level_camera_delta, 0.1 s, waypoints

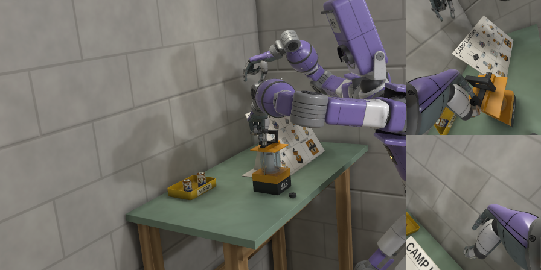R 181 262 1987, -32 94 12, -88 -34 33, 28, tips 16 17 124, 15 77 126, 6 44 74, -10 40 66. L 169 445 1672, 0 100 0, 19 0 -98, 11, tips 16 -29 124, 15 -65 125, 7 -44 67, -10 -40 59. Base. Camera 643, -2 23 97, 99 11 0

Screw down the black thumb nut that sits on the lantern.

R500500501500500500499t500500500i500500500m500500500r500500500 L500500500500501500506t500504500i500496500m500500501r500500501 B500500499
